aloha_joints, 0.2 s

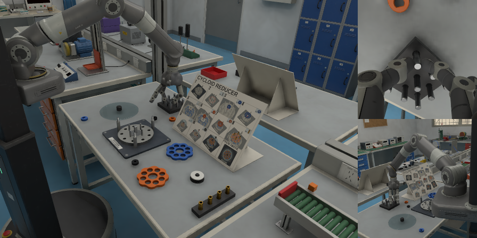R joints 41 59 17 77 -32 56 -146, 622 -319 70, -1 4 -100, -35 94 4, 8, tips 0 -17 175, 30 102 174, 0 15 177, -30 102 174. Torso joints 833. Base. Camera -510 -1119 722, 73 48 -48, 56 -83 2
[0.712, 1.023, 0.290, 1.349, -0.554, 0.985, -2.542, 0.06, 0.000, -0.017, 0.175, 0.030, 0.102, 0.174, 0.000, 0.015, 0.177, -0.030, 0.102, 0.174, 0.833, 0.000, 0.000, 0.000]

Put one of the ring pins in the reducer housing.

[0.718, 0.977, 0.298, 1.361, -0.555, 1.025, -2.559, 0.00, 0.000, -0.007, 0.172, 0.030, 0.099, 0.175, 0.000, 0.000, 0.171, -0.030, 0.099, 0.175, 0.833, 0.000, 0.000, 0.000]
